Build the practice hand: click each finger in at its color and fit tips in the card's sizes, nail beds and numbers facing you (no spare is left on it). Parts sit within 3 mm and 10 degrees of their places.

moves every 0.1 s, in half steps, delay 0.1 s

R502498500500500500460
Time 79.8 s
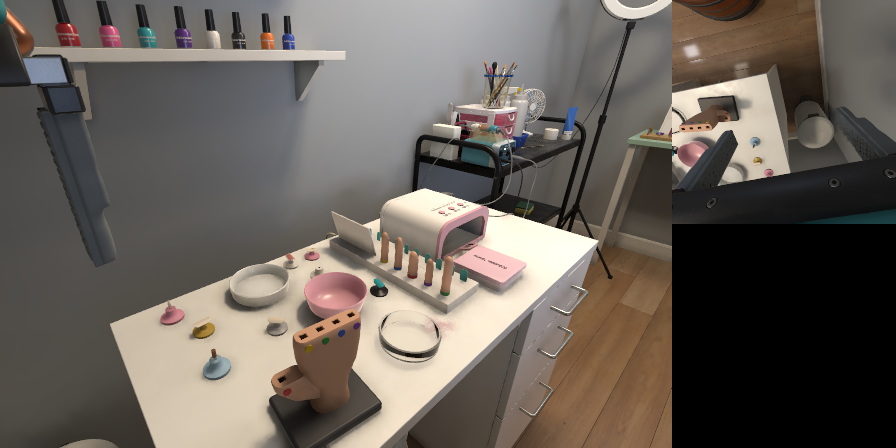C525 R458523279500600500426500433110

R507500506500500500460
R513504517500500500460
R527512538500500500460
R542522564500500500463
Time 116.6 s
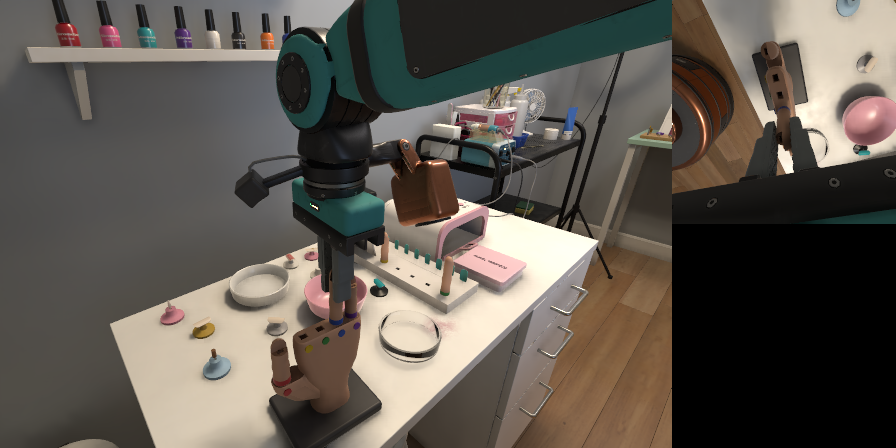C525 R499563335500600501445499584015

hold
R502524498
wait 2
R502516498
R502508498
R502500498
R502492498
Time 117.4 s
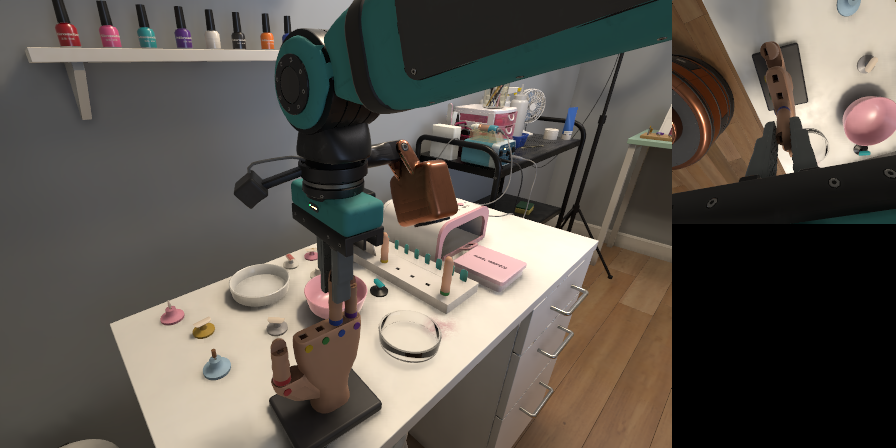C525 R499563335500600500445500584015

hold
hold
hold
R502496498
hold
hold
hold
R502498498
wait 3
R502498498500500500517
hold
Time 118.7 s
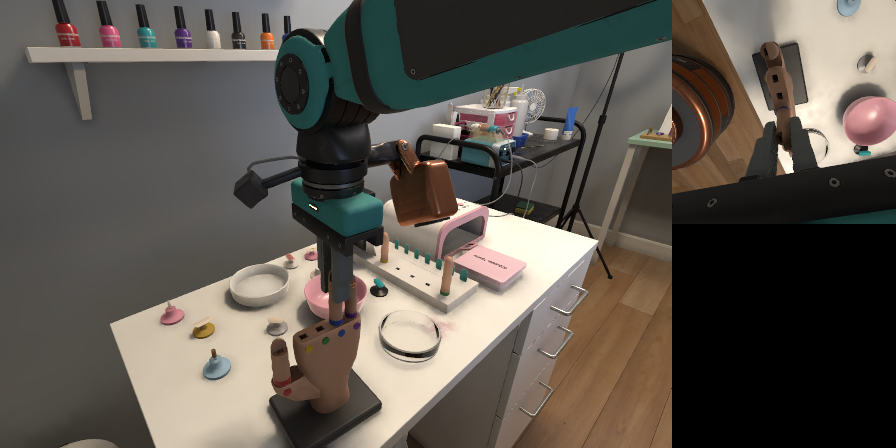C525 R499563335500600500445500584015

hold
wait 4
R500494498
R500482498
R500468498
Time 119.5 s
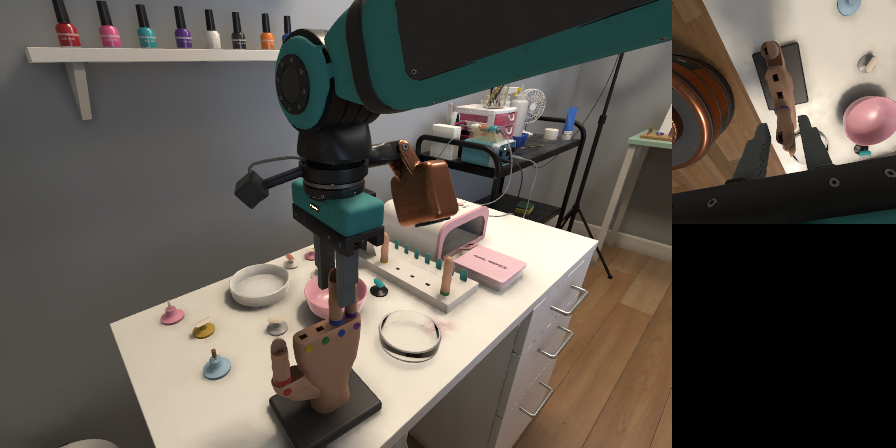C525 R499563335501600500445500584032

R500452500
R502444500
R511452508500496500500
R521470519500492500500
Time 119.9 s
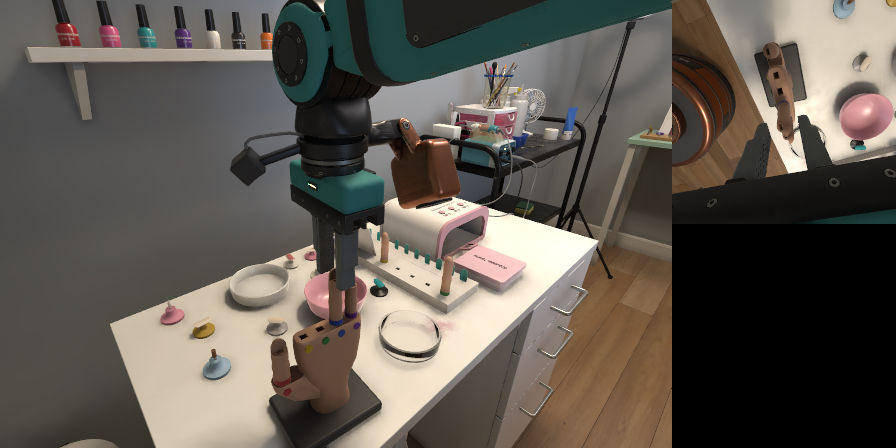C525 R499556335500600500445500584032

R539492539500474500500
R555510559500454500500
R572522574500434500500
R581530582500424500500
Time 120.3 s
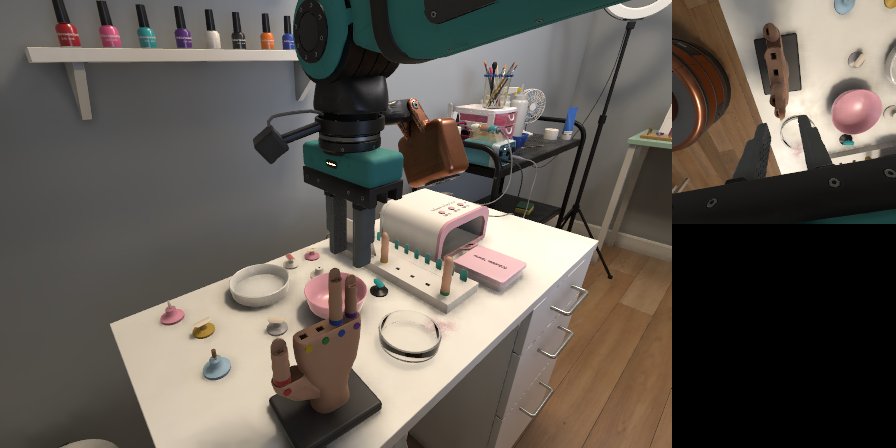C525 R505553341500600500434500575032

R585536583500418500500
R584538585500416500500
R582540585502416500500
R582540585502416500500
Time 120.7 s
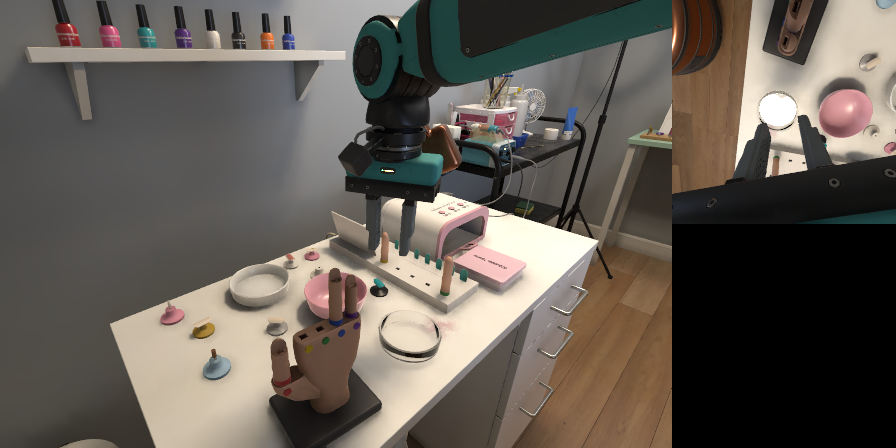C525 R521561358500600499404500529032

R583542583502418500500
R583542583500418500500
R582544585500416500500
R581542582502418500500
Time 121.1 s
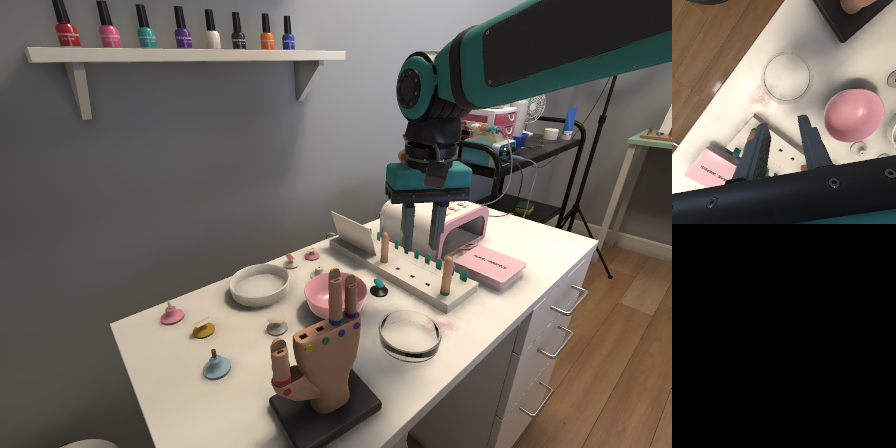C525 R534568371500600499401500485032

R576540577502426500500
R568534567502440500500
R551526551502462498500
R534516534502480498500
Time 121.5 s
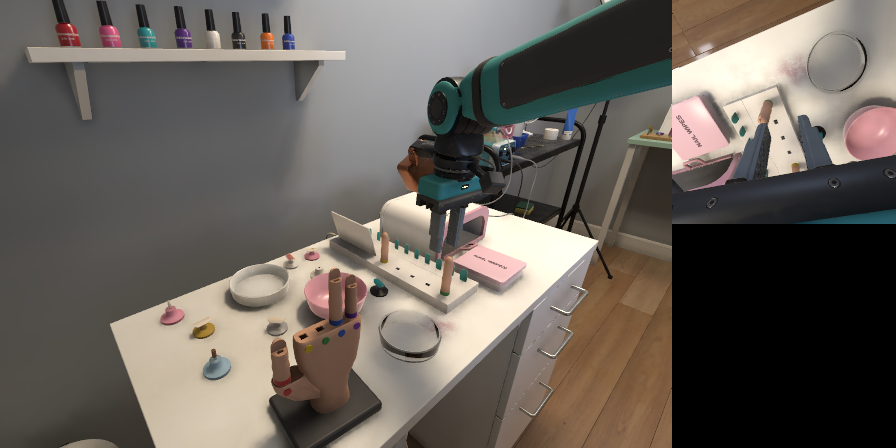C525 R548575385499600499418499442032

R517506516
hold
hold
R500498498
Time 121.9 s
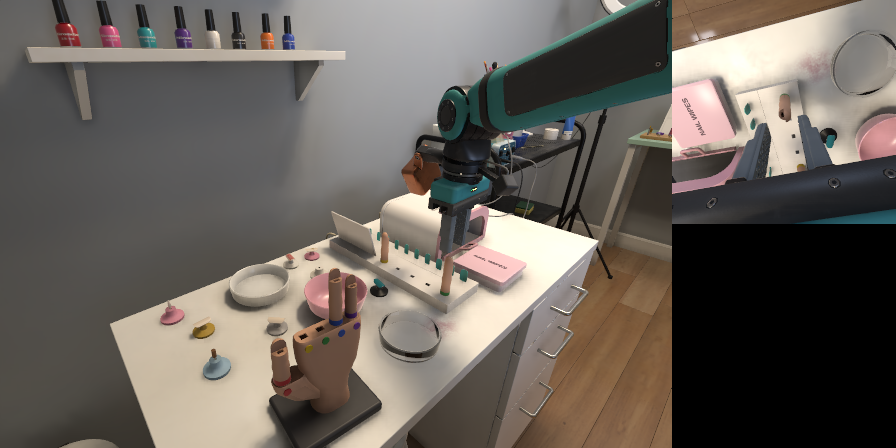C525 R552578390500600500424500435032

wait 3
R498496498
R496496497
hold
R499498496
hold
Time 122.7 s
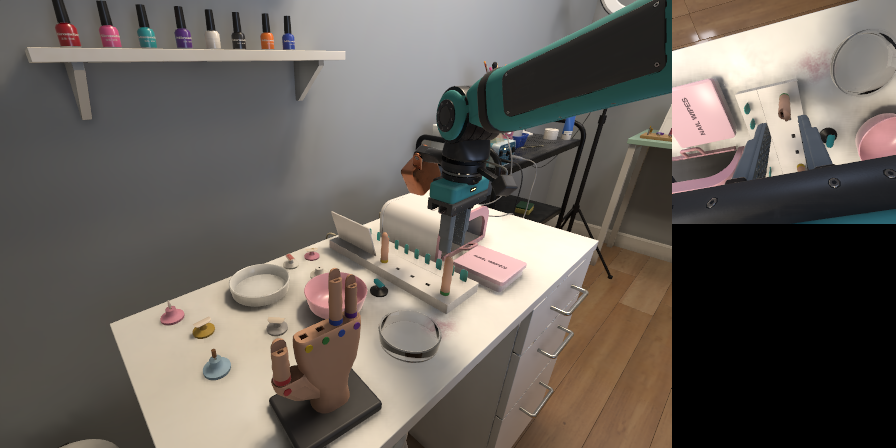C525 R552578390500600500424500435032

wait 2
R500508498
R498524498
R498548498
R498562498
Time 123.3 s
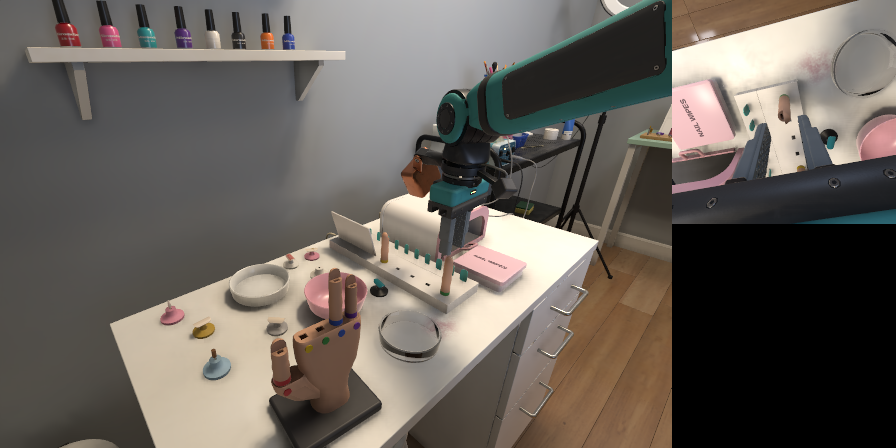C525 R552580390500600500424500435032

R500560498
R500544498
R501522496
hold
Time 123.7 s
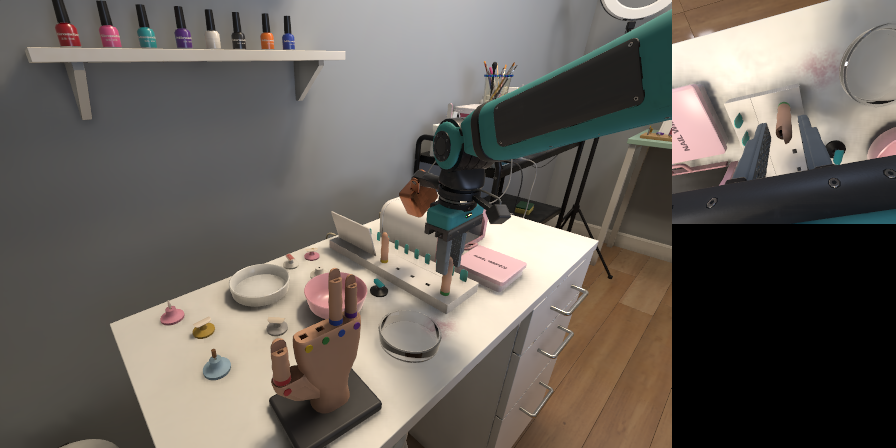C525 R552590390500600500424500435032

hold
hold
R500498500500500500468
hold
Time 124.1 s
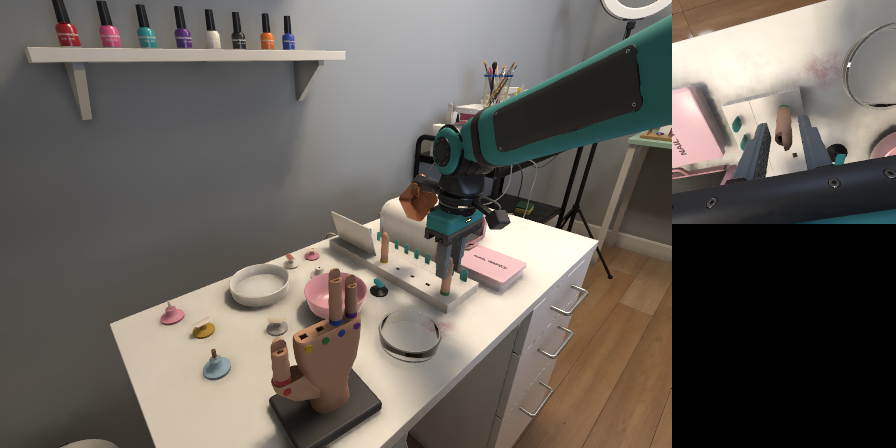C525 R552591390500600500424500435032

hold
hold
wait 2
R500472498
R499444496500504500500
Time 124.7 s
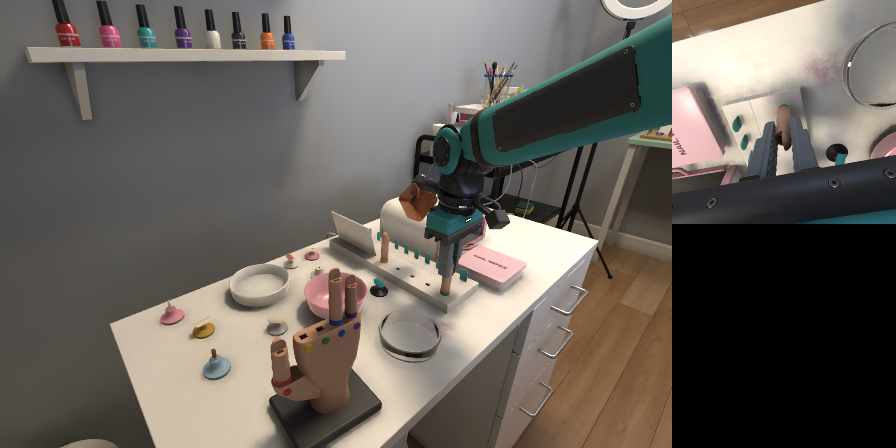C525 R552591390500600500424500435016

R495414493500514500500
R490398490500526500500
R477390483500540500500
R465390472500552500500
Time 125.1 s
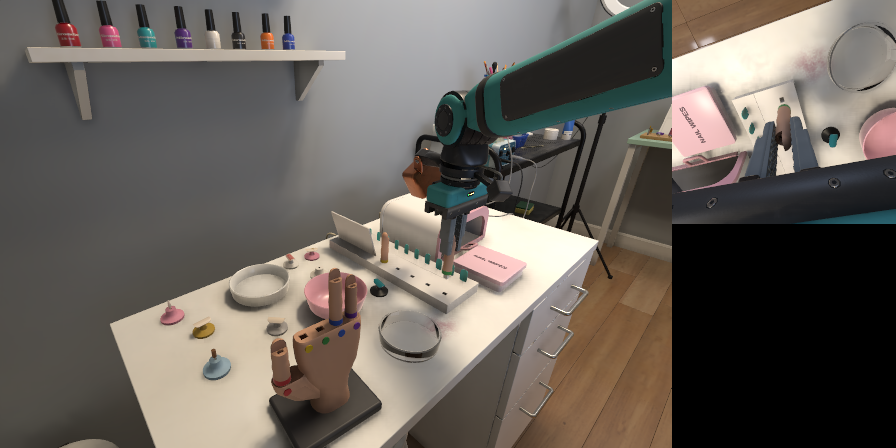C525 R551577389500600500417500444016

R447398458500558500500
R433408449500560500500
R419426440500560500500
R412440435500560500500
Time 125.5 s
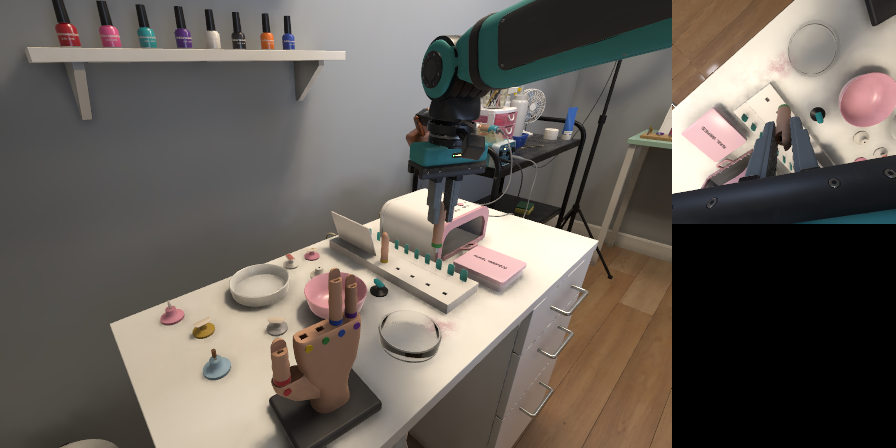C525 R541560382500600500403500476016

R407456427500560500500
R403466427500560500500
R401476424500560502500
R399482424500560502500
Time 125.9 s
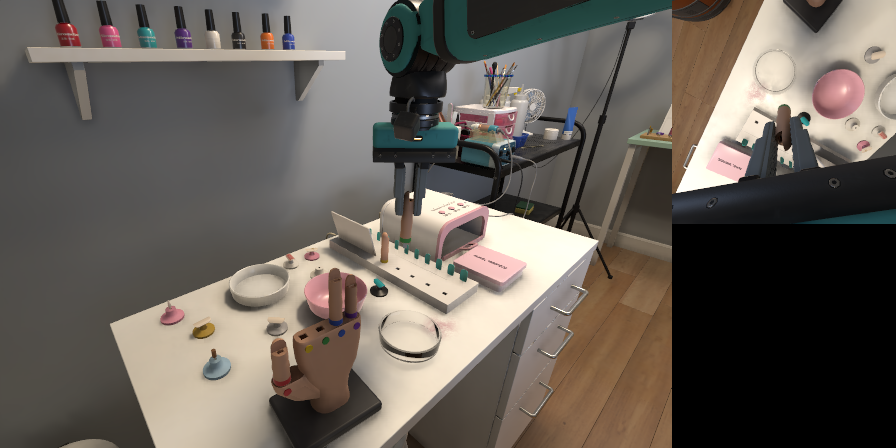C525 R525552370501600500401501513016

R402488422500560502500
R402490420500560500500
R405492417500560500500
R410492412498560502500
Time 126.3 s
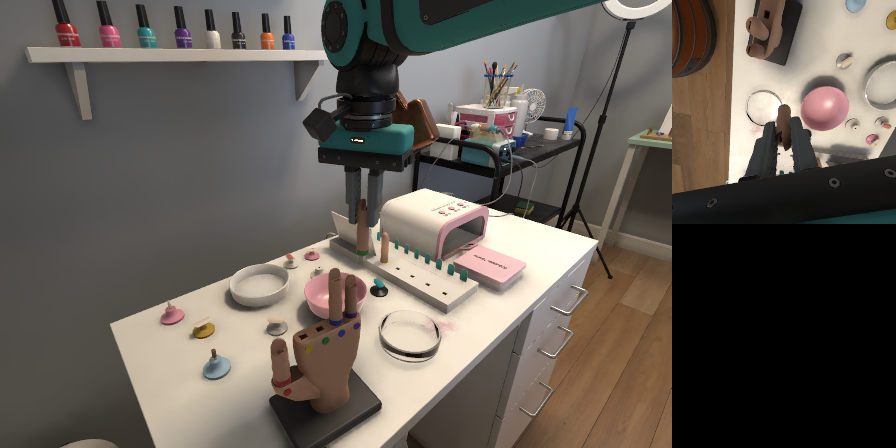C525 R507550357500600501412500548016

R424496406498558502500
R438498403500554502500
R466504409500546500500
R492506421500536500500
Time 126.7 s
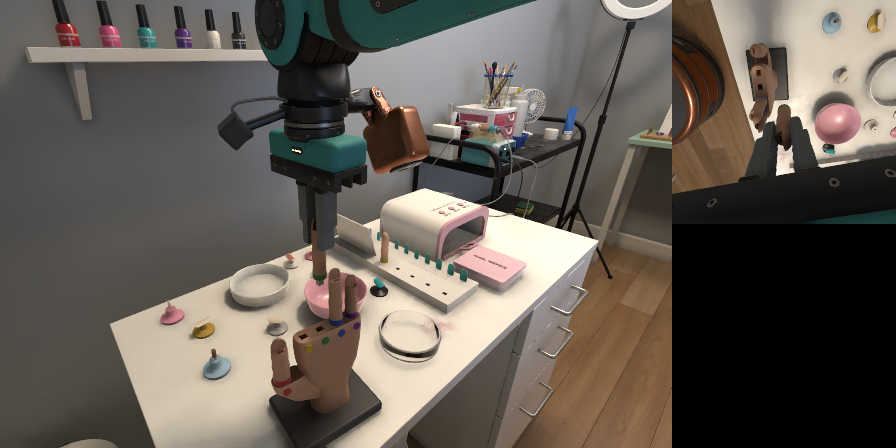C525 R493550341500600500435500576016

R512508443
R520506463498510502500
R516504481
hold
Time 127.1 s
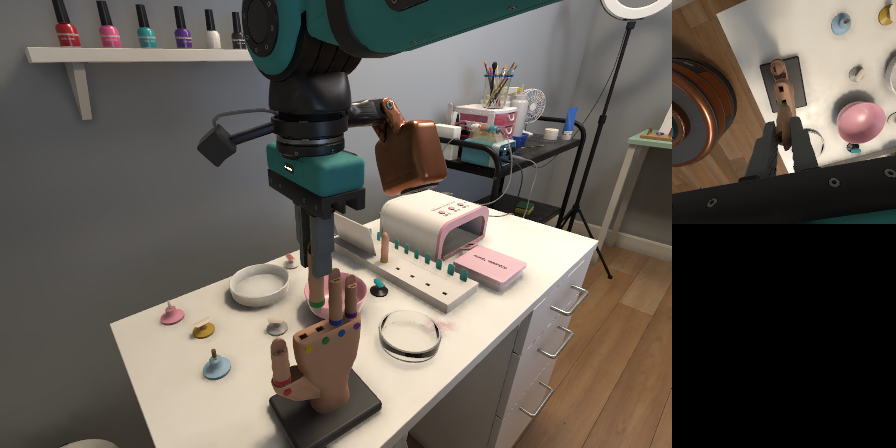C525 R494552331500600500445500583016

hold
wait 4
R504498499
hold
hold
